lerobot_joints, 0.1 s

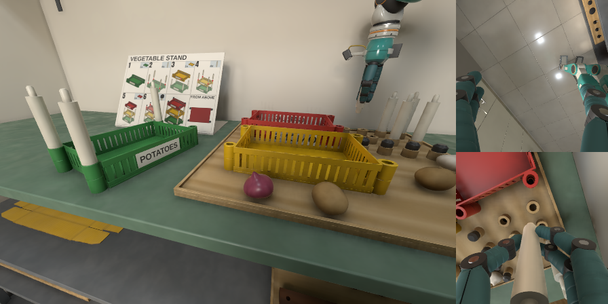R joints 73 111 -83 64 -64 80 -129, 304 -727 990, -1 -1 -100, 14 -99 1, 10, tips 0 -19 145, 12 12 146, -12 5 145. L joints 99 134 -74 115 -66 101 -84, 234 522 1116, 0 0 -100, 0 -100 0, 126, tips 0 75 145, 12 -74 147, -12 -74 147. Torso joints 467. Base. Head -42 24. Camera 176 -62 1051, 68 -61 -41, -67 -74 0
{"right_j1.pos": 73.2, "right_j2.pos": 111.2, "right_j3.pos": -83.5, "right_j4.pos": 64.3, "right_j5.pos": -63.9, "right_j6.pos": 79.6, "right_j7.pos": -129.5, "right_grip.pos": 8, "right_thumb_x.pos": 0.0, "right_thumb_y.pos": -18.5, "right_thumb_z.pos": 144.7, "right_index_x.pos": 11.5, "right_index_y.pos": 12.2, "right_index_z.pos": 145.9, "right_middle_x.pos": -11.5, "right_middle_y.pos": 5.2, "right_middle_z.pos": 145.2, "left_j1.pos": 99.1, "left_j2.pos": 134.1, "left_j3.pos": -73.6, "left_j4.pos": 115.1, "left_j5.pos": -65.8, "left_j6.pos": 100.8, "left_j7.pos": -83.9, "left_grip.pos": 100, "left_thumb_x.pos": 0.0, "left_thumb_y.pos": 75.1, "left_thumb_z.pos": 145.4, "left_index_x.pos": 11.5, "left_index_y.pos": -74.0, "left_index_z.pos": 146.6, "left_middle_x.pos": -11.5, "left_middle_y.pos": -74.0, "left_middle_z.pos": 146.6, "t1.pos": 467.1, "forward.pos": 0.0, "left.pos": 0.0, "turn_left.pos": 0.0, "pan.pos": -42.0, "tilt.pos": 24.0}

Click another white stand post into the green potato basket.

{"right_j1.pos": 75.1, "right_j2.pos": 110.4, "right_j3.pos": -79.1, "right_j4.pos": 73.5, "right_j5.pos": -68.3, "right_j6.pos": 81.0, "right_j7.pos": -117.9, "right_grip.pos": 0, "right_thumb_x.pos": 0.0, "right_thumb_y.pos": 2.5, "right_thumb_z.pos": 134.7, "right_index_x.pos": 11.5, "right_index_y.pos": -5.8, "right_index_z.pos": 137.9, "right_middle_x.pos": -11.5, "right_middle_y.pos": -8.8, "right_middle_z.pos": 138.2, "left_j1.pos": 99.1, "left_j2.pos": 134.1, "left_j3.pos": -73.6, "left_j4.pos": 115.1, "left_j5.pos": -65.7, "left_j6.pos": 100.8, "left_j7.pos": -83.9, "left_grip.pos": 100, "left_thumb_x.pos": 0.0, "left_thumb_y.pos": 75.1, "left_thumb_z.pos": 145.4, "left_index_x.pos": 11.5, "left_index_y.pos": -74.0, "left_index_z.pos": 146.6, "left_middle_x.pos": -11.5, "left_middle_y.pos": -74.0, "left_middle_z.pos": 146.5, "t1.pos": 466.9, "forward.pos": 0.0, "left.pos": -0.1, "turn_left.pos": 0.0, "pan.pos": -42.0, "tilt.pos": 24.0}
